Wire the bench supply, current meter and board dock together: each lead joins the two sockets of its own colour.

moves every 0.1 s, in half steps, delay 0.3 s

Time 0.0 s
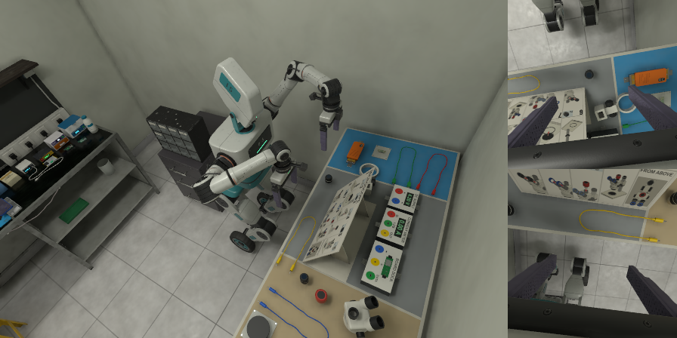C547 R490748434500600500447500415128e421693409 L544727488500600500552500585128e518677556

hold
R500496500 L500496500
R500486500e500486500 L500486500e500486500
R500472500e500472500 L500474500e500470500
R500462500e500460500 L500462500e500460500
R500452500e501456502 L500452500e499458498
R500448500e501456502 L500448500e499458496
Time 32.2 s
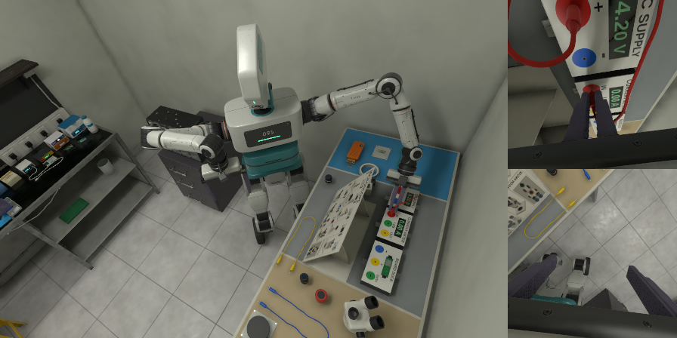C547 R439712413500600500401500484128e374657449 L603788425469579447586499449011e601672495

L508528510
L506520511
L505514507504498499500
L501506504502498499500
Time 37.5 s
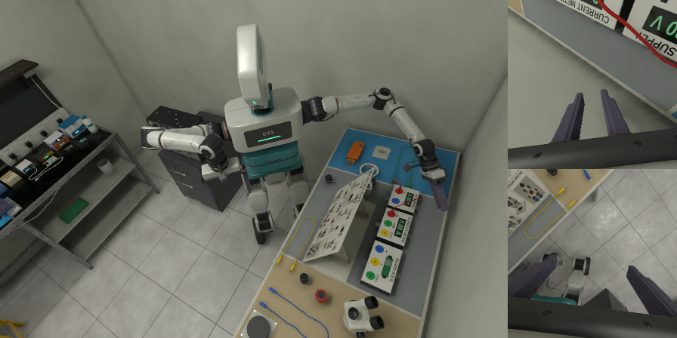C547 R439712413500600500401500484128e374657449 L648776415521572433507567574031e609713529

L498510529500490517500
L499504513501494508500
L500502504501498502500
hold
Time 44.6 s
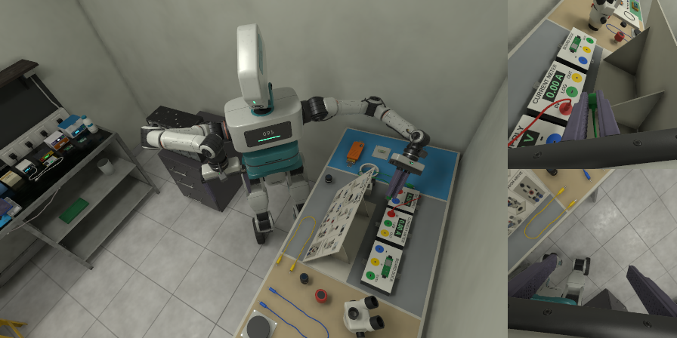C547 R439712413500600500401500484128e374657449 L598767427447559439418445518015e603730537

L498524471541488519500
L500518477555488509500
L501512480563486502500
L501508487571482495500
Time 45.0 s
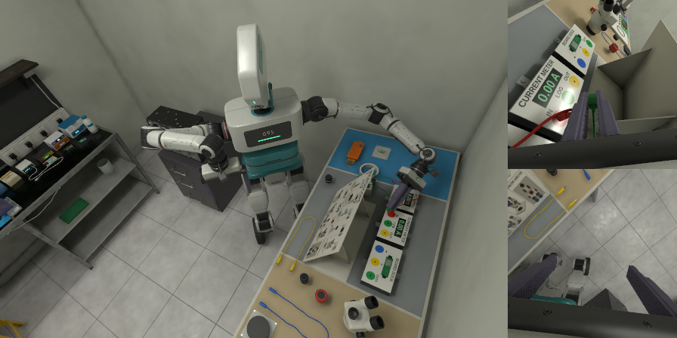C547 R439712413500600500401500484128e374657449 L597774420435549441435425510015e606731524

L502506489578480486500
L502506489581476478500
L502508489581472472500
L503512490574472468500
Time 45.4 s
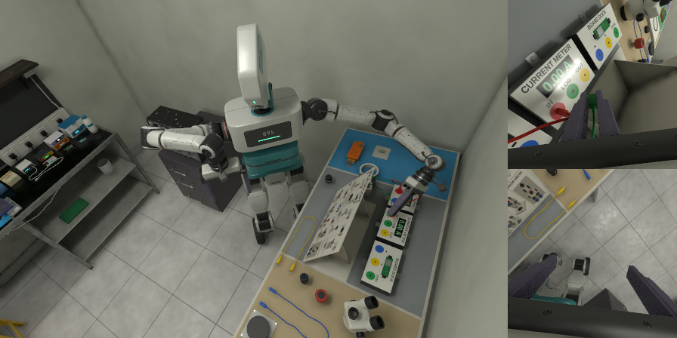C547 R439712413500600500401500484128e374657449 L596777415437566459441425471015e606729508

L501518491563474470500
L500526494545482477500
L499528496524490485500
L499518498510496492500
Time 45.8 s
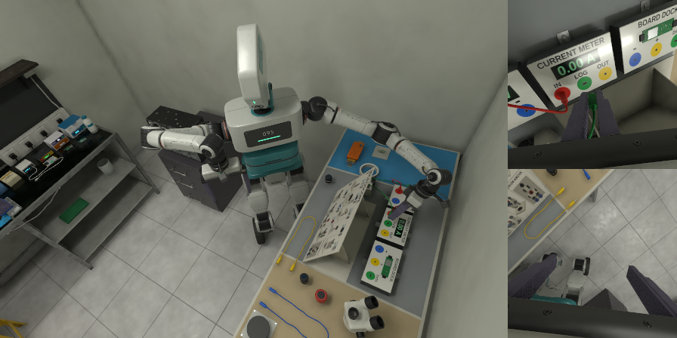C547 R439712413499600500401500484128e374657449 L597779413454589497442467425015e600725482

hold
hold
L500500500
hold
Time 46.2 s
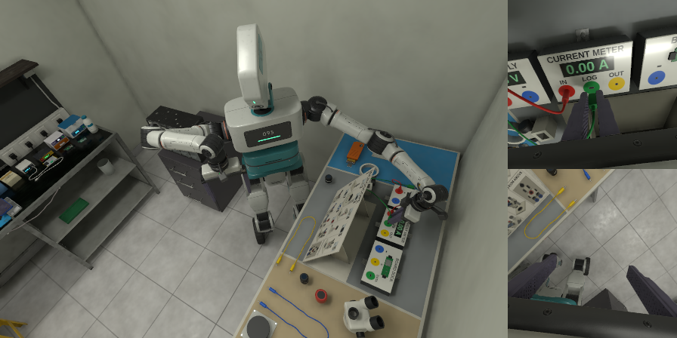C547 R439712413500600500401500484128e374657449 L597785412467593519449500414015e593723470

L500508500
L502516499
L502518499
L500514500
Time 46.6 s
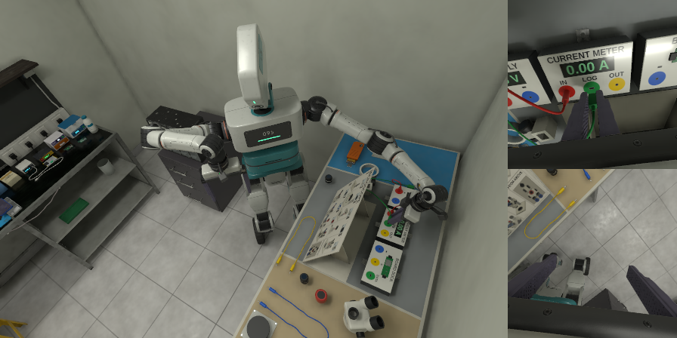C547 R439712413500600500401500484128e374657449 L597785412468593519449500414015e593723470

L500512500
L500510500
L502510499
L502512499
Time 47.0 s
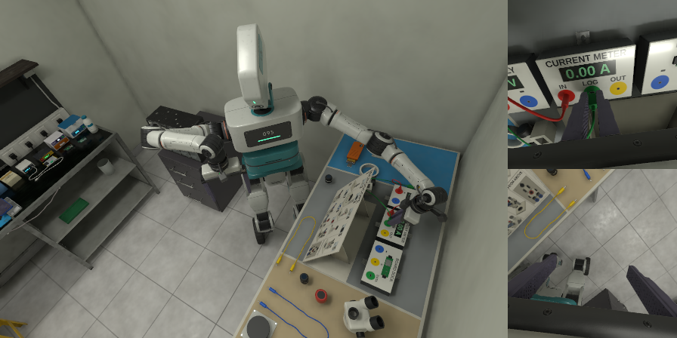C547 R439712413500600500401500484128e374657449 L597788412467593519449500414015e592724469

L502512499
hold
hold
L504516500501498497500
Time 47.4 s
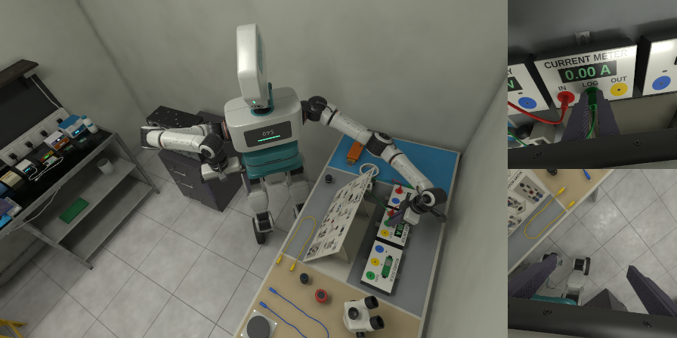C547 R439712413500600500401500484128e374657449 L597789412467592519449500414015e592724469

L505522502500498496500
L505526502
L507530502
hold
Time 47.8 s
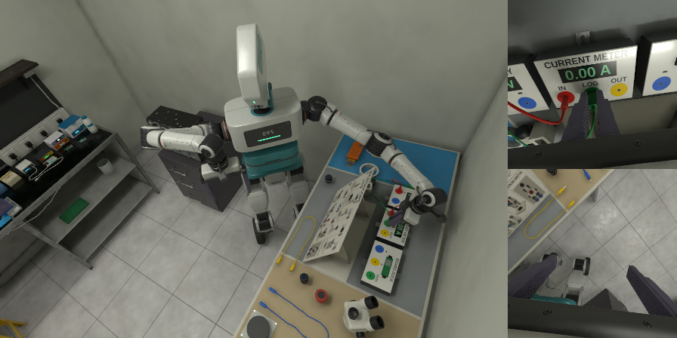C547 R439712414500600500401500484128e374657449 L597789412467592519449500414015e591724468

hold
L504516500
L502508499499500498500
L502502499
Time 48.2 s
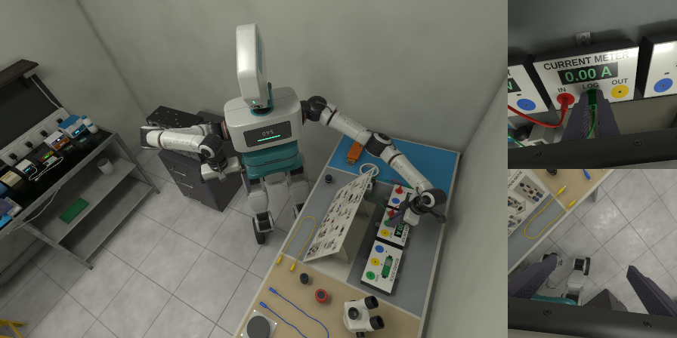C547 R438712414500600500401500484128e374657449 L597790412467592519449500414015e591725468

L501498497
L501498497498500501500
hold
hold
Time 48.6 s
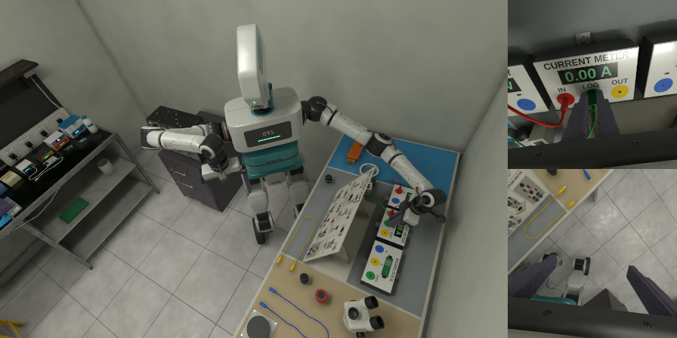C547 R439712413500600500401500484128e374657449 L597790412467592519449500414015e592725469

L501496497
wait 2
L502504499499500498500
L505514502500500496500
L508522504
L508530505502498495500
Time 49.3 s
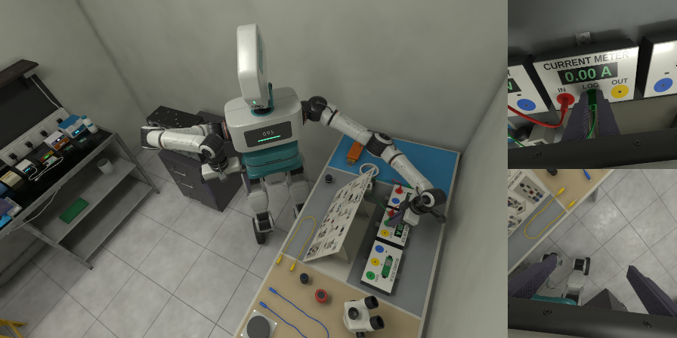C547 R439712413500600500401500484128e374657449 L597790412467592519449500414015e592725469

hold
hold
L505522502501500497500
L504512500499500498500
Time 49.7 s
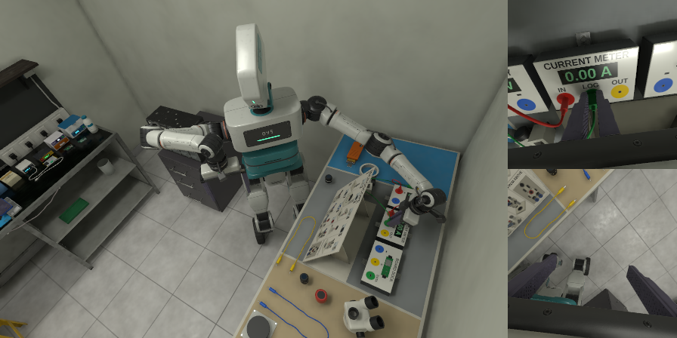C547 R438712414500600500401500484128e374657449 L597790412467593519449500414015e591725469

L502504499497500499500
L501498497498500501500
hold
hold
L501498497497500499516
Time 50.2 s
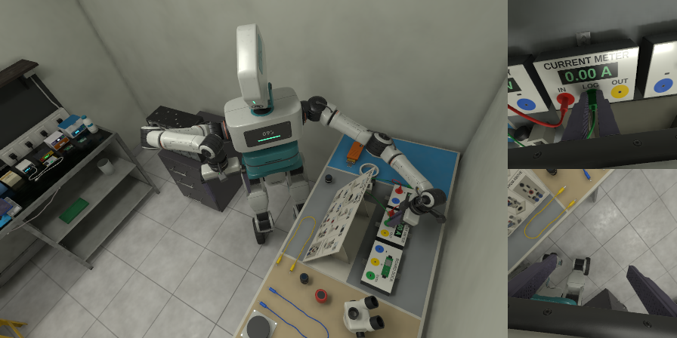C547 R439712413500600500401500484128e374657449 L597790412467593519449500414015e592725469

hold
hold
hold
L502496499
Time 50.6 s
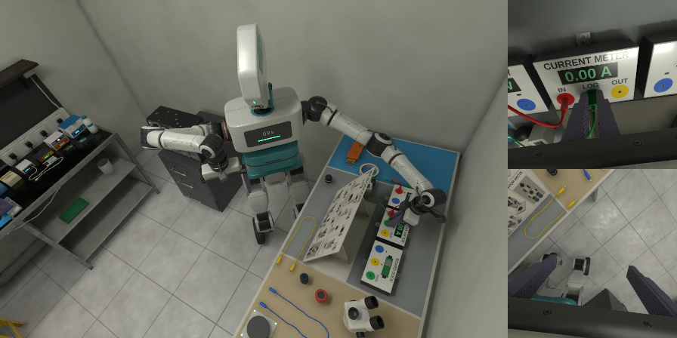C547 R439712413500600500401500484128e374657449 L597790412467593519449500414015e592725469

L507476495
L514452493
L514428497
L508418505499500498500
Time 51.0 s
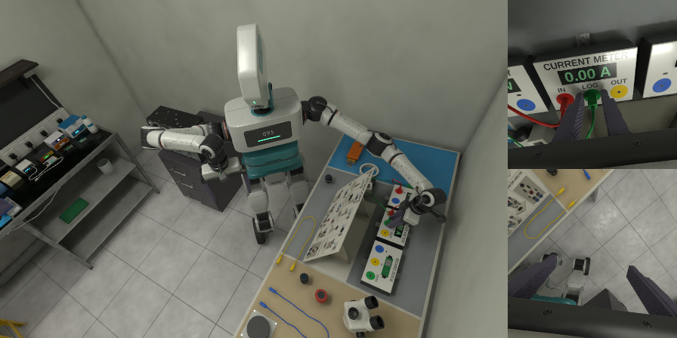C547 R439712413500600500401500484128e374657449 L597790412467593518449499414031e592725469

L492438520496500495500
L473468536495500493500e546504572
L464484546495500493500e547498581
L460486547495500493500e539490571
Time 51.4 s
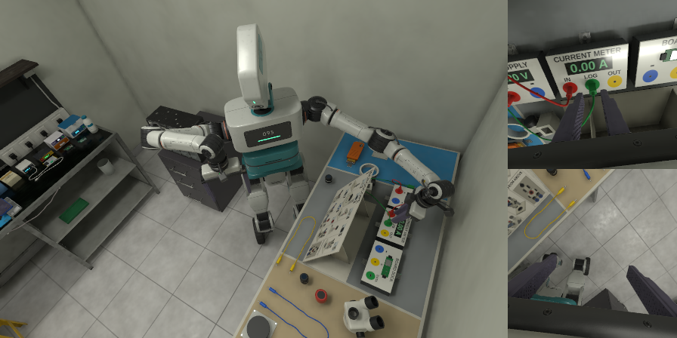C547 R439712413500600500401500484128e374657449 L600776411468593518449499414031e593719469

L438480534491500488500e528492558
L412474516487500483500e516496537
L413474468485500482500e493504486
L432478415485498482500e467504429
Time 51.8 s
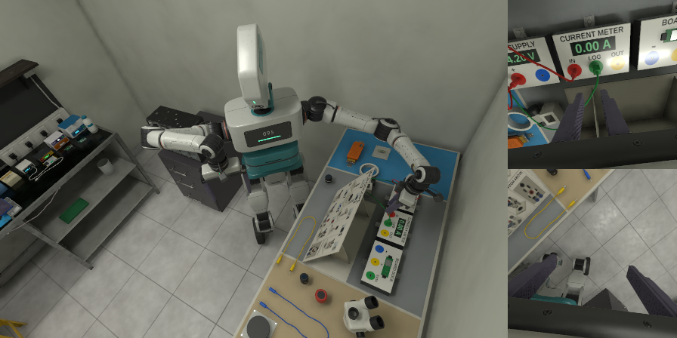C547 R439712413500600500401500484128e374657449 L593770420474596514449499414031e603718484

L449484380485498482500
L462486371485500482500
L476482368485500482500
L491478367482500481500
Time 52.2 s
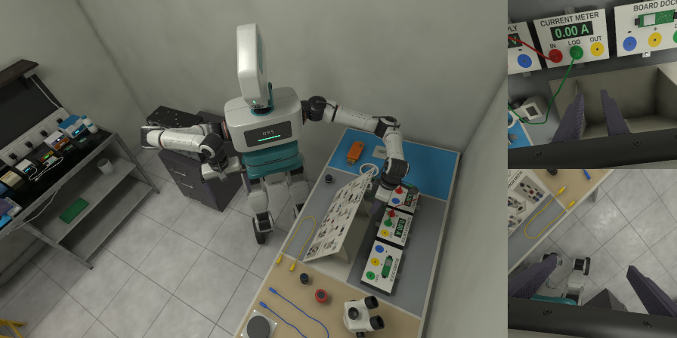C547 R439712414500600500401500484128e374657449 L578765417486599504449497414031e602718482

L523468380480500482500
L560454405480500480500
L593446457477498479500
L612446507477498479500
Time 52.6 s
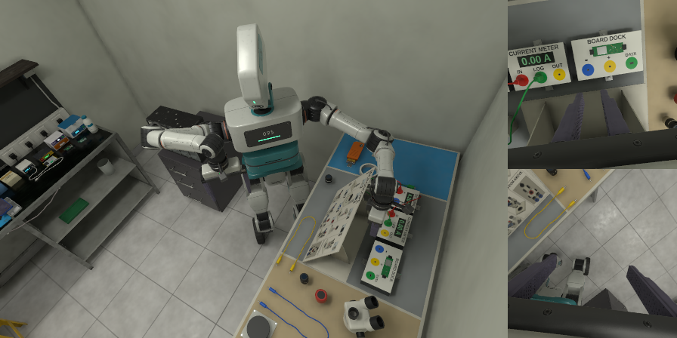C547 R439712413500600500401500484128e374657449 L571761386501600492449494414031e587714461

L621448542480500480500
L613448556483500483500
L601444565489500489500
L589438571494500496500
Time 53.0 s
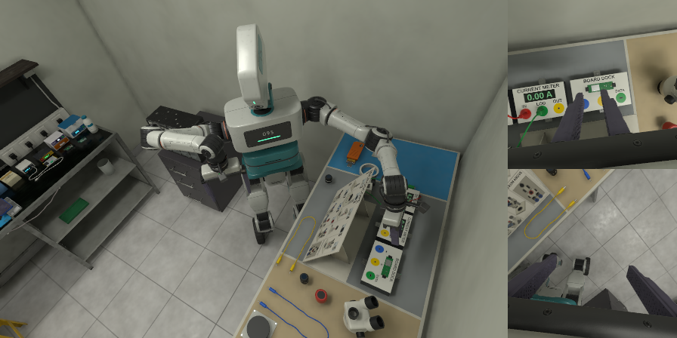C547 R439712413500600500401500484128e374657449 L585751374514597480449490415031e588708461

L559430572
L524428570
L500438558
L492456541
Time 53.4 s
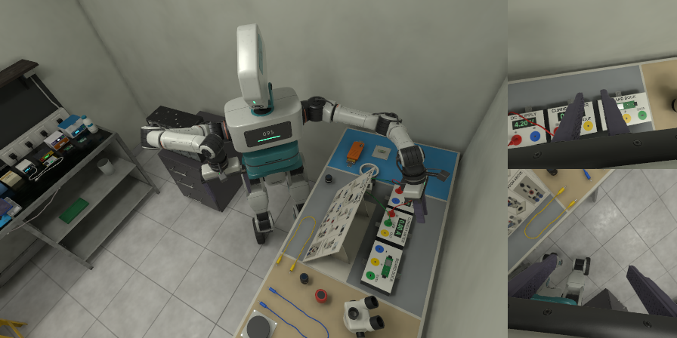C547 R439712413500600500401500484128e374657449 L609739387524592469447486416031e601705478

L493478522
hold
L500500500
L500500500502500499500
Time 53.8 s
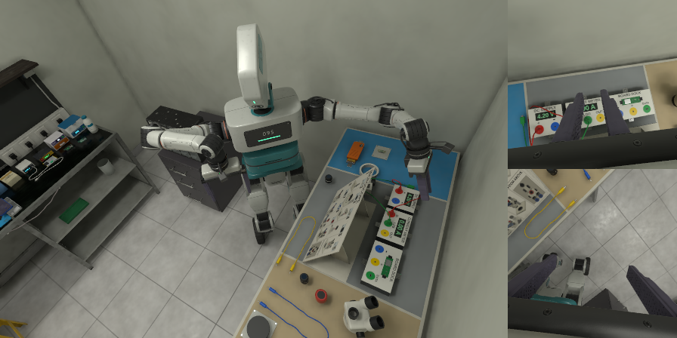C547 R439712413500600500401500484128e374657449 L613724402524592469447485416031e605702486

hold
hold
B500500495
B500500485
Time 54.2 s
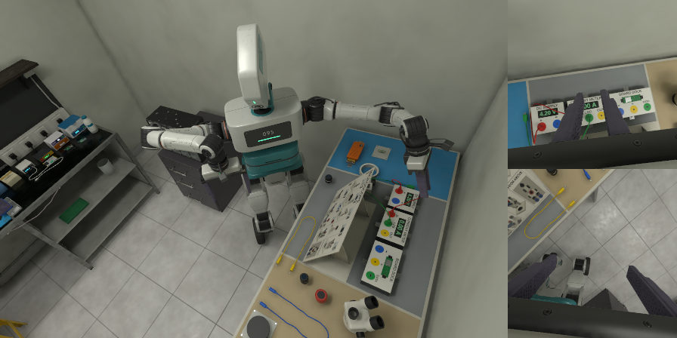C547 R439712413500600500401500484128e374657449 L613723403524592469447486416031e605701486

L499500498 B500500472
L497500497 B500500460
R498500501 L497500497 B500500449
R498500501 B500500440
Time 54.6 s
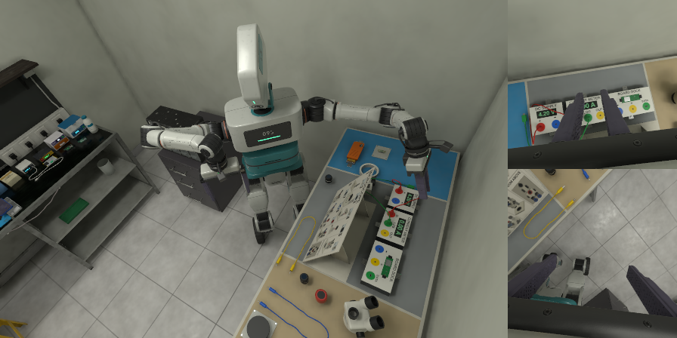C547 R438712414500600500401500485128e373657451 L612723401524592469446486417031e604701483

R498500501 L497498499 B500500433
R498500501 B500500427
B500500424
L500500500 B500500424
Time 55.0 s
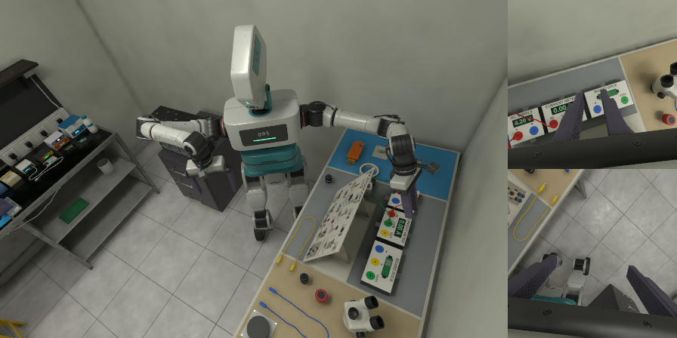C547 R422712420500600500400500500128e364657466 L592724380519592466434486426031e597701464

B500500426
B500500429
B500500435
B500500443
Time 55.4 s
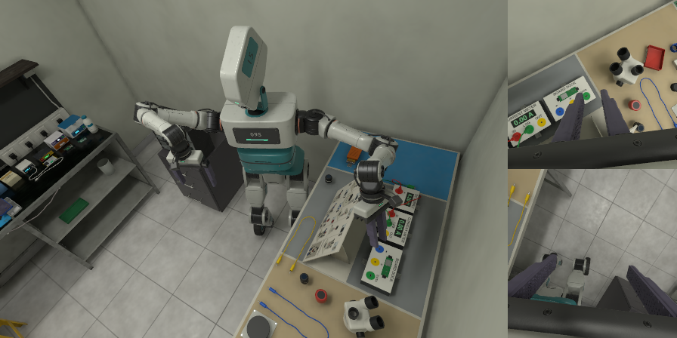C547 R403712432500600500402500520128e355657492 L562723359512592463421487440031e582701437

B500500452
L503500501 B500500463
B500500476
R502500499 L504500500 B500500489
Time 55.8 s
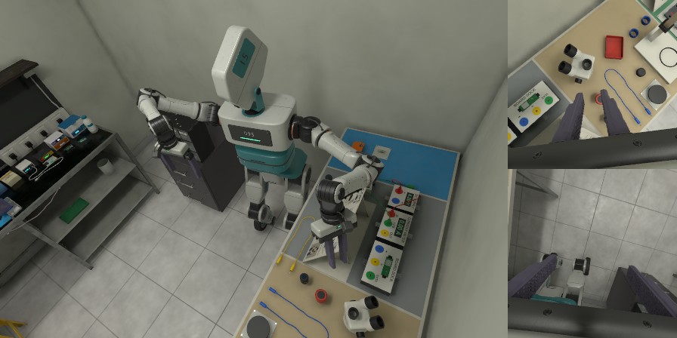C547 R385712450500600500409500542128e352657516 L523723343504592461409487460031e563701417

R503500497 B503500497
B511500500
L499502498 B522500500
B533500500
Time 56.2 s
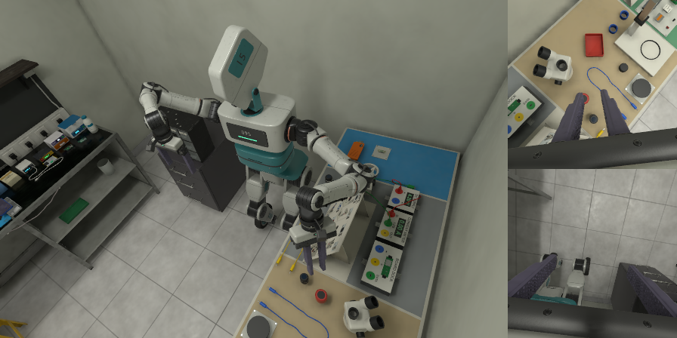C547 R380712457500600500413500549128e352657526 L509723340501592461406487467031e555701410

B542500500
B549500499
B556500499
B561500499
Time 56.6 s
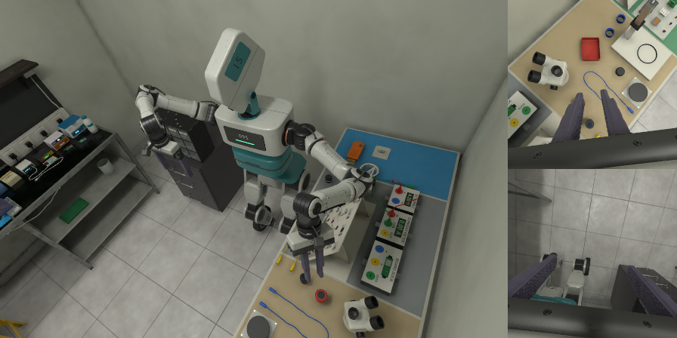C547 R377712450500600500413500549128e348657518 L505723332500592461406486468031e551701402

B565500499
B567500499
B568500499
B566500499
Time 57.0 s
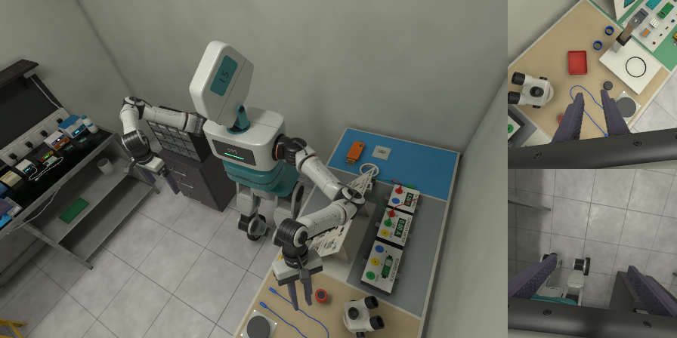C547 R366712432500600500413500549128e336657497 L495723315500592461406486468031e539701382

B563500499
B558500500
B553500500
B546500499
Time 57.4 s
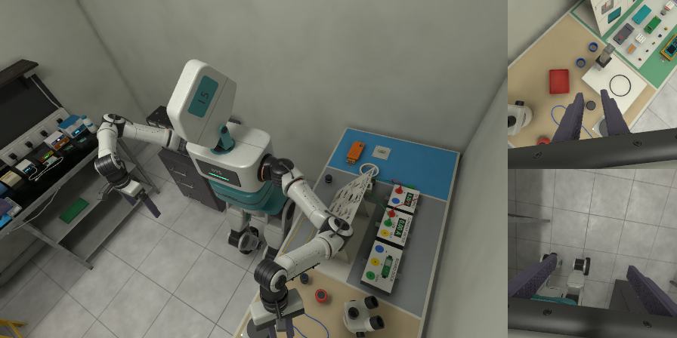C547 R350712403500600500413500549128e322657472 L478723286500592461406487468031e524701356

B537500499
B527500500
B517500500
B508500500
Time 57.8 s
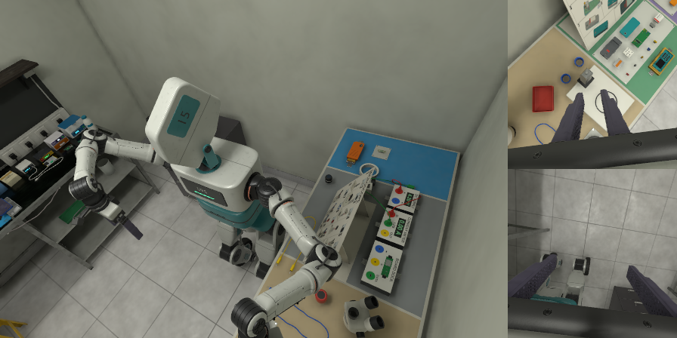C547 R339712385500600500413500549128e310657452 L468723267500592461406487468031e513701335

B501500505
B499500514
B500500525
L504502499 B501500536
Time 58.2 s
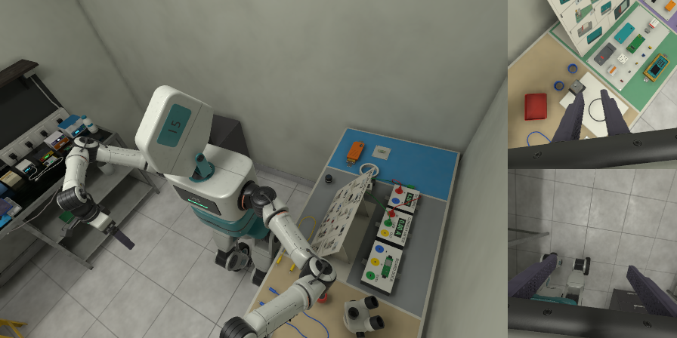C547 R334712376500600501413500550128e306657444 L462724257500592461406487468031e508701328

B501500546
R502500499 L503500501 B500500554
B500500561
L503500501 B500500568
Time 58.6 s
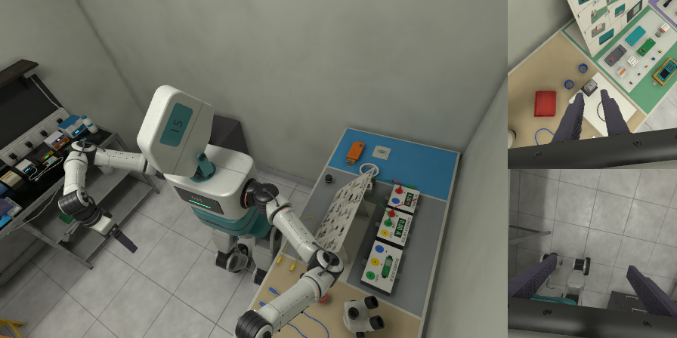C547 R338712370500600500410500543128e306657436 L475723261503592461409487462031e516701334

B500500573
R502500499 B500500576
B500500578
B500500579
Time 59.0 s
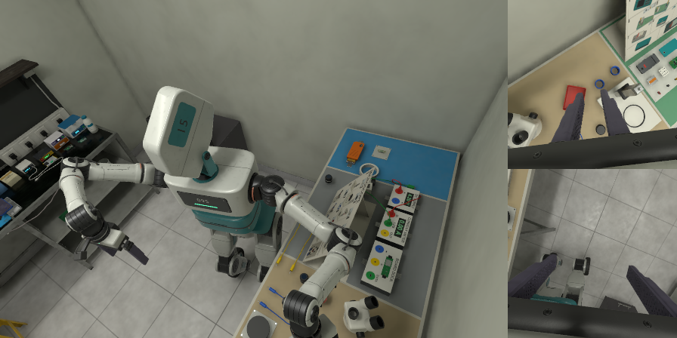C547 R352712355500600500404500526128e308657414 L506723273510592462417486446031e534701352

B500500578
B500500575
B500500570
B500500565
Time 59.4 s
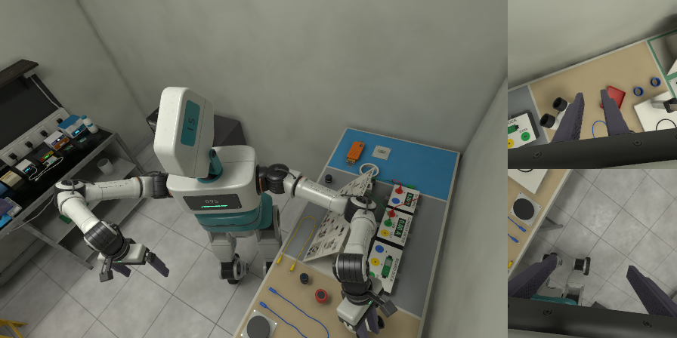C547 R374712340500600500400500503128e317657387 L543723296518592465432486428031e550701380

B500500558
B500500550
R497500499 B500500540
L497498499 B500500530
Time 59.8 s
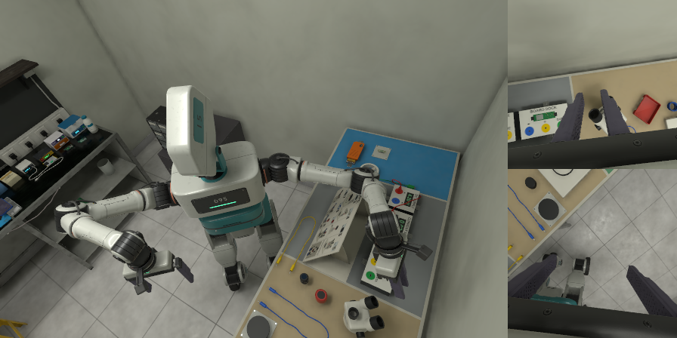C547 R393712332499600500401499484128e330657365 L567723321524592469447486416031e560701408

L497498497 B500500520
R498500501 B500500509
R498500501 L499500498
L499500498
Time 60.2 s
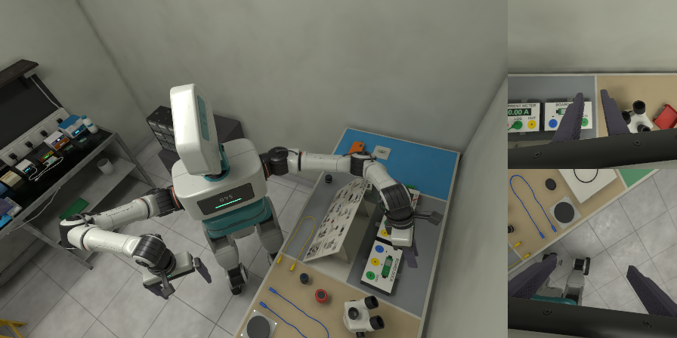C547 R409712328499600500405499469128e340657353 L583723344529592473460486409031e562701426

hold
hold
L509510514491494505500
L518520530478488510500
